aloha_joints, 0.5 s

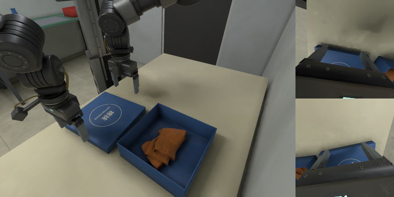R joints 80 35 -125 110 -53 -21 41, 402 -264 71, 0 0 -100, -87 -49 0, 100. L joints 70 -14 -120 105 -71 -24 148, 267 -28 71, 0 0 -100, 87 49 0, 100. Torso joints 883. Base. Camera 801 -197 443, -70 35 -63, 48 88 -4
[1.229, -0.236, -2.086, 1.829, -1.237, -0.425, 2.590, 0.91, 1.394, 0.605, -2.188, 1.919, -0.924, -0.365, 0.723, 0.91, 0.883, 0.000, 0.000, 0.000]

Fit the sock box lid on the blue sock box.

[1.100, -0.224, -2.102, 1.628, -1.180, -0.479, 2.390, 0.91, 1.248, 0.567, -2.146, 1.792, -0.876, -0.420, 0.641, 0.91, 0.883, 0.000, 0.000, 0.000]
